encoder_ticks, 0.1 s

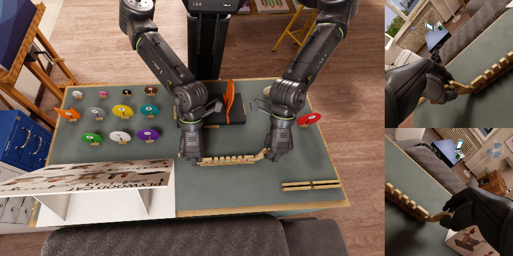R joints 94 10 -108 51 81 -52 44, 708 -53 106, -5 0 -100, 99 9 -5, 14, tips 13 26 105, 20 53 106, 5 53 105, -8 34 56, -17 33 50. L joints 104 25 -125 69 83 -46 58, 688 172 102, -5 0 -100, -100 -9 5, 15, tips 13 -26 104, 20 -53 105, 5 -53 105, -8 -34 55, -18 -33 50. Torso joints 713. Base. Camera 931 -64 710, -46 0 -89, -3 100 1
3120,2157,820,2627,2967,1452,2551,14,13,26,105,20,53,106,5,53,105,-8,34,56,-17,33,50,3233,2328,631,2829,2992,1523,2705,15,13,-26,104,20,-53,105,5,-53,105,-8,-34,55,-18,-33,50,713,0,0,2048

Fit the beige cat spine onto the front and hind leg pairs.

3115,2157,818,2629,2961,1457,2556,15,13,26,105,20,53,106,5,53,106,-8,34,56,-18,33,50,3225,2328,630,2827,2986,1529,2709,15,13,-25,104,20,-54,106,5,-52,105,-8,-34,56,-18,-33,50,713,0,0,2048
